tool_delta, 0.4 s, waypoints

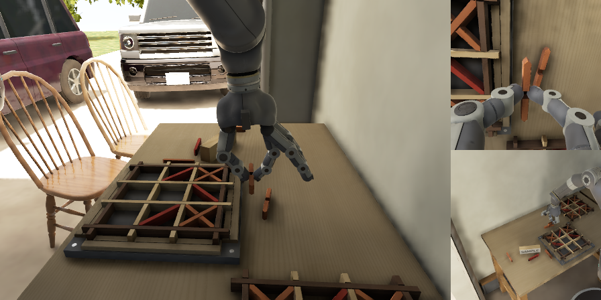R 46 299 503, 9 100 0, 99 -9 -7, 4, tips 0 -16 176, 30 108 169, 0 12 178, -30 109 168. Base. Camera 396, -1 44 90, 100 3 0

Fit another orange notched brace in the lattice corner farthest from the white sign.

R500500500500500499496t500503498i500500500m500494498r500500500 B455500499
